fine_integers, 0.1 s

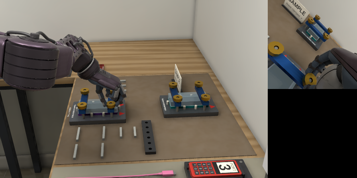R 451 -219 65, 0 1 -100, 95 -31 0, 18, tips 10 25 104, 21 53 104, 7 57 105, -9 36 47, -18 35 43. Base. Camera 190 -968 537, 36 80 -48, 91 -42 -2
45120,-21936,6517,-25428,-18366,-41,1798,969,2453,10415,2109,5272,10448,705,5749,10535,-867,3577,4692,-1834,3488,4300,0,0,0

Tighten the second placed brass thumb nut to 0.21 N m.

45088,-22209,6478,-25486,-18252,26,334,1573,3952,9966,1909,4672,10298,581,4851,10236,-898,3519,4744,-1801,3486,4300,15,2,-3
